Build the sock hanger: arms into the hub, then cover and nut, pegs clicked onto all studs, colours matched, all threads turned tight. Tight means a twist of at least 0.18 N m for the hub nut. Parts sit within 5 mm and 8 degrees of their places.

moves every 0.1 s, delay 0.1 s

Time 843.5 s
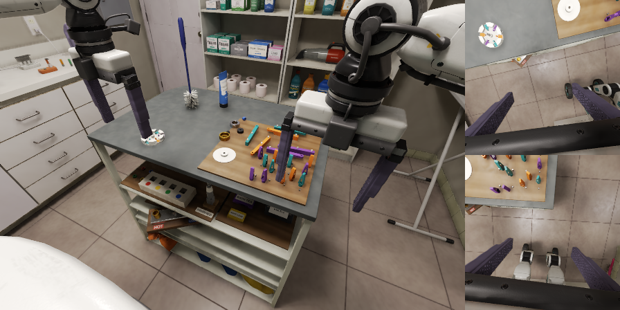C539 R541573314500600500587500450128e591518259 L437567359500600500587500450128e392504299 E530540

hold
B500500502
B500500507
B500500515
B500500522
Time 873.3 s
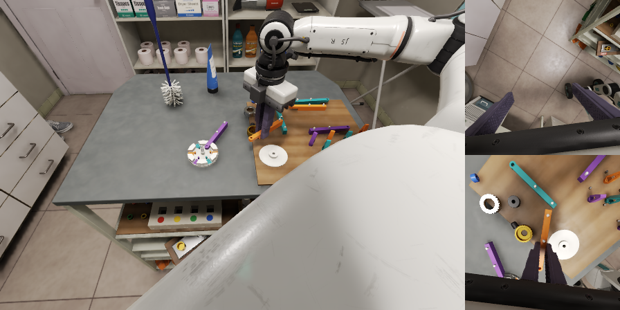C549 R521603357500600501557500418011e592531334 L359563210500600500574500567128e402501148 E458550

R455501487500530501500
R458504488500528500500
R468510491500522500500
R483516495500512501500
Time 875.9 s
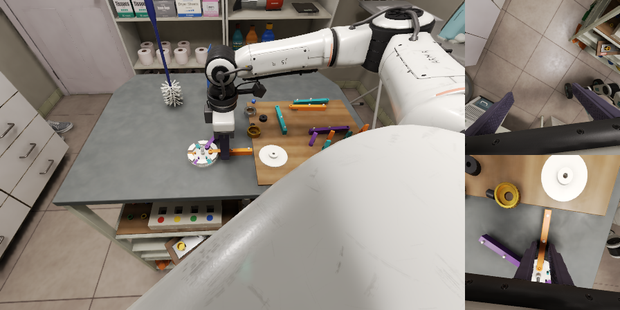C549 R497615350500600500504500400025e570534344 L359563210500600500574500567128e401501148 E458550

R509472506
R518470513
R530480521500499500500
R539493528
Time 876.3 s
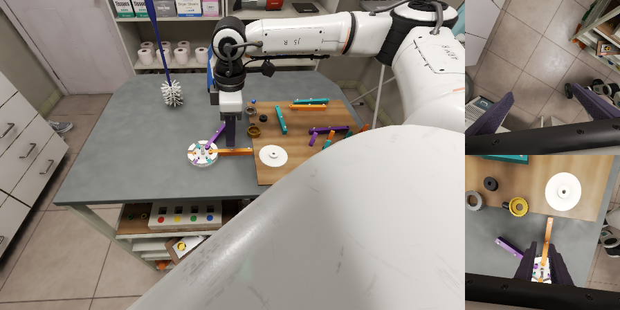C549 R502603354499600500504500400018e575531342 L359563210500600500574500567128e402501148 E458550

R543499531
R543499532
R543499532500499499500
R543499531
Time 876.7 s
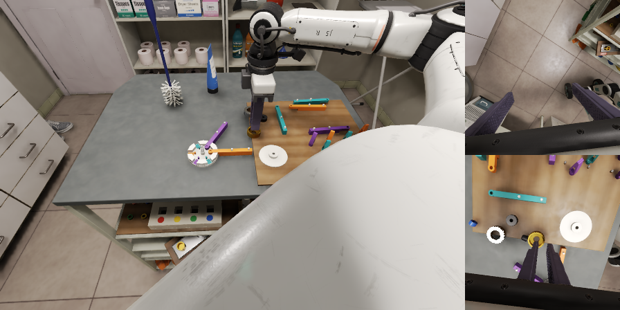C549 R521602368499600500505500400018e588532336 L359563210500600500574500567128e401501148 E458550

R544499531
R544499531501499500500
R543499531
R542499531
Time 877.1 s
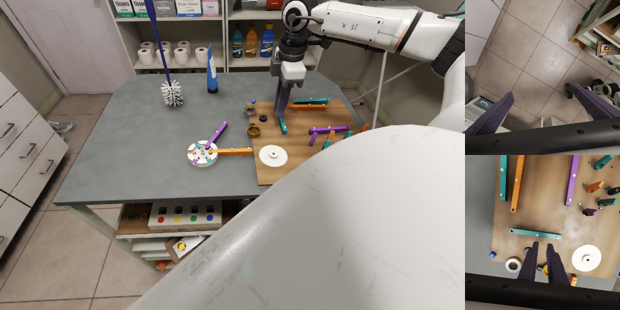C549 R541601382499600500507500400018e596532331 L359563210500600500574500567128e401501148 E458550

R542499532
R543499532500499499500
R543499531
R543500531501499499500
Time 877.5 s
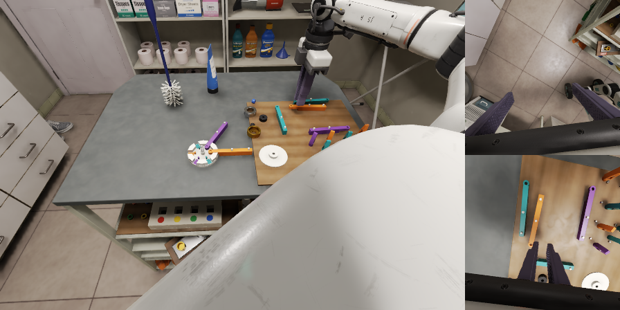C549 R560601396499600499508499400018e597532330 L359563210500600500574500567128e401501148 E458550

R541502530e490497507 Le500501500
R537506527
R524515519
R511525509501499499500
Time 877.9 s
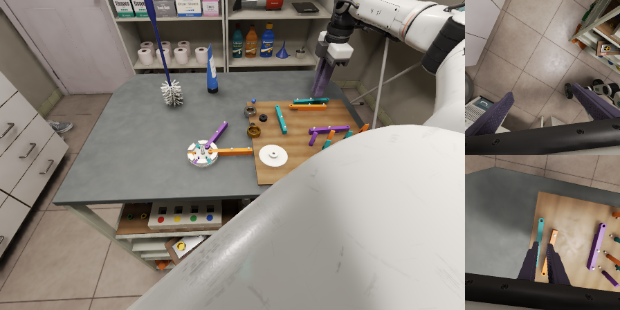C549 R577603408499600500508500400018e592532334 L359563210500600500574500567128e401501148 E458550

R503525504
R500521501
R500512500
hold
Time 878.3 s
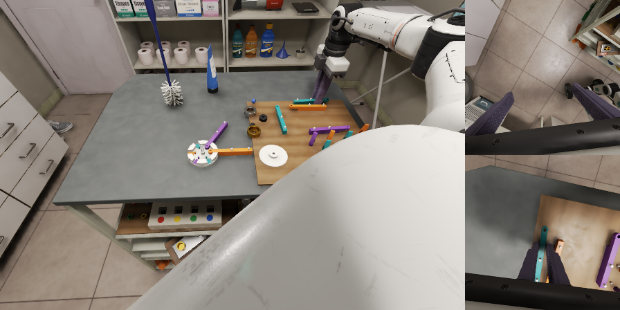C549 R579613409500600500509500400018e590534335 L359563210500600500574500567128e401501148 E458550

hold
R499500501
R499500502
R500500502500500500482
hold
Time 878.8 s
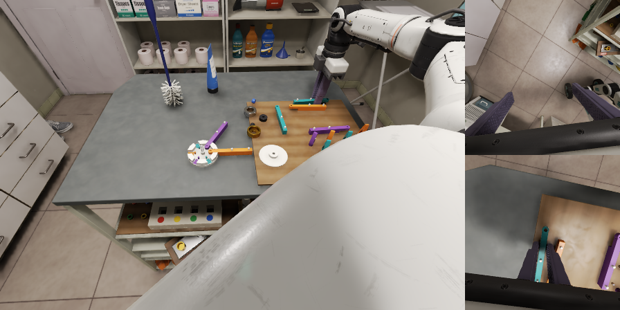C549 R578613409500600500509500400018e589535336 L359563210500600500574500567128e401501148 E458550

hold
hold
hold
hold
R500494500
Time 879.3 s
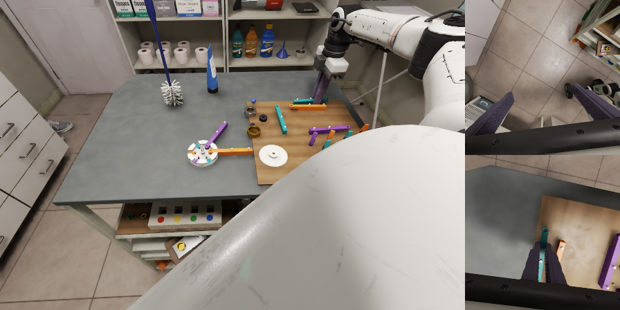C549 R578613410500600500509500400011e589535336 L359563210500600500574500567128e401501148 E458550

R500484500
R494475497500502500500
R484470493500505500500
R472476488499508500500
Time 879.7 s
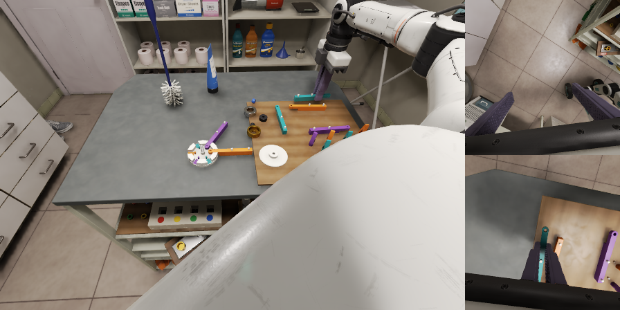C549 R577607409500600501508501400011e590533335 L359563210500600500574500567128e401501148 E458550

R460490482499512500500
R452500479500514500500
R450502478500514501500
R450502478499514501500
